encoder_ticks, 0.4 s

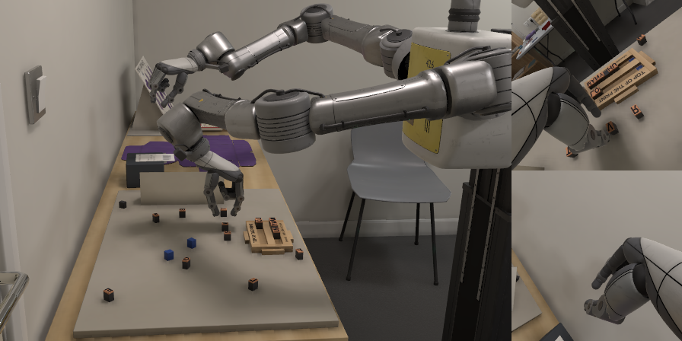R joints 70 88 -84 105 47 -10 42, 729 -400 263, 43 9 -90, 78 46 43, 9, tips 16 32 134, 17 68 135, 7 47 80, -11 44 72. L joints 78 14 -73 68 113 -99 -111, 563 -51 66, 0 0 -100, 100 1 0, 13, tips 15 -31 135, 16 -72 136, 7 -47 80, -10 -44 71. Torso joints 718. Base. Camera 646 1222 577, -11 -95 -31, -99 11 3
2844,3045,1087,3245,2588,1934,2529,9,16,32,134,17,68,135,7,47,80,-11,44,72,2940,2208,1214,2818,3339,923,790,13,15,-31,135,16,-72,136,7,-47,80,-10,-44,71,718,0,0,2048

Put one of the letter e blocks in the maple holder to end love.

2719,3023,1294,3313,2934,1678,2119,9,16,32,134,17,68,135,7,47,80,-10,44,71,2944,2209,1208,2818,3345,927,789,13,15,-30,135,16,-72,136,7,-46,80,-10,-44,72,717,0,0,2048
